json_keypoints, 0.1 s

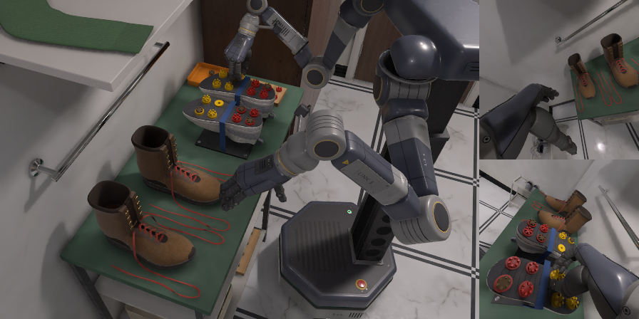R 451 -227 207, -1 -1 -100, 55 83 -1, 16, tips 15 30 125, 24 60 125, 6 62 126, -10 43 56, -22 42 51. L 404 442 410, 0 0 -100, -100 0 0, 96, tips 15 12 123, 21 -106 124, 4 -106 125, -13 -107 122, -28 -104 102. Base. Camera 426 972 1144, 1 -65 -76, -100 -3 1
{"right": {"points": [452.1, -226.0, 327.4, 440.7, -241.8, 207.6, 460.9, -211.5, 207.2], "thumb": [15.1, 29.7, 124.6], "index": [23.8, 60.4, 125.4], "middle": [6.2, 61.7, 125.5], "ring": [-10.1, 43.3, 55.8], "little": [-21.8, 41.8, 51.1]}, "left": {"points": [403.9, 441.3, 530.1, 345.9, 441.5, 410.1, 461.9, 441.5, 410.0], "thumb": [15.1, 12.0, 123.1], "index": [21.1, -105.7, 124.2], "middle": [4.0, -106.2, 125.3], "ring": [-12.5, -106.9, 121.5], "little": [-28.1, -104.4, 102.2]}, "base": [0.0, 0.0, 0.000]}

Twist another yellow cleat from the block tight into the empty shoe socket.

{"right": {"points": [486.1, -179.5, 327.8, 481.2, -189.3, 207.8, 490.5, -170.2, 207.7], "thumb": [16.1, 47.2, 119.1], "index": [22.1, 52.4, 122.3], "middle": [6.0, 52.6, 121.4], "ring": [-10.2, 43.0, 55.6], "little": [-21.4, 41.4, 51.3]}, "left": {"points": [403.0, 441.1, 530.4, 345.2, 441.3, 410.3, 461.2, 441.3, 410.5]}, "base": [0.1, 0.1, 0.000]}
